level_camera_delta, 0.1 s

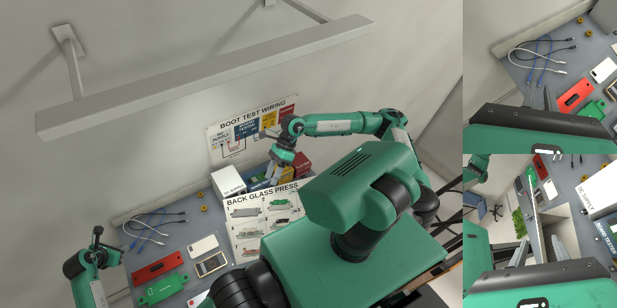R 104 815 557, -37 75 -55, -22 50 84, 50. L -461 981 375, 18 81 55, 95 -1 -31, 18. Base. Camera 1108, -4 77 64, 100 5 0

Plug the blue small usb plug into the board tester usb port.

R499501500500500500500 L501547501492508504500 B500500500
